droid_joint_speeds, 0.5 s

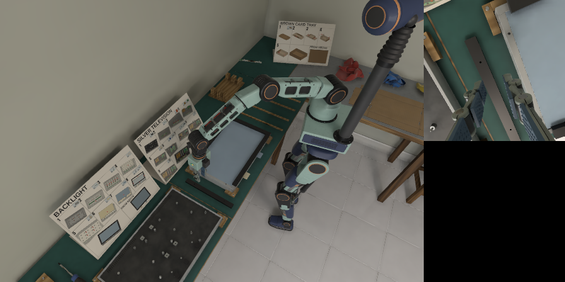R joints -37 70 16 53 -18 60 71, 511 449 88, 0 -3 -100, -33 -95 2, 31. Torso joints 444. Base. Camera 199 1124 1226, 23 -61 -76, -94 -35 0

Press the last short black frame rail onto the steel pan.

[0.00, 0.19, 0.05, -0.27, -0.01, 0.08, -0.25, 0.78, 0.000, 0.000, 0.000, 0.000]
